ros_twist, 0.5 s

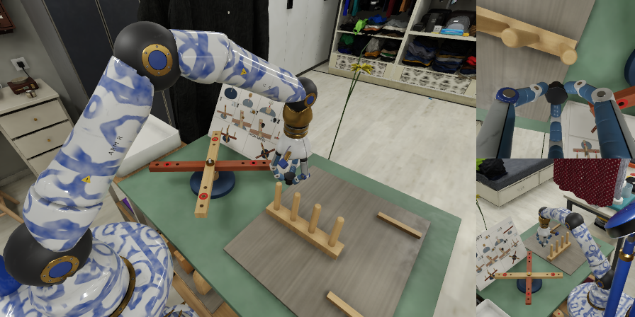R 586 -111 937, 1 0 -100, 22 98 0, 29, tips 0 -21 146, 20 12 146, -20 12 146. Base. Camera 127 -372 1419, 54 56 -63, 70 -72 -4

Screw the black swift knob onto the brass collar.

twist: {linear: {x: -0.078, y: 0.193, z: 0.060}, angular: {x: -0.01, y: 0.00, z: 1.34}}
gripper: {position: 0.014}
thumb: {thumb_x: 0.000, thumb_y: 0.000, thumb_z: 0.000}
index: {index_x: 0.000, index_y: 0.000, index_z: 0.000}
middle: {middle_x: 0.000, middle_y: 0.000, middle_z: 0.000}
cmd_vel: {linear: {x: 0.000, y: 0.000}, angular: {z: 0.000}}
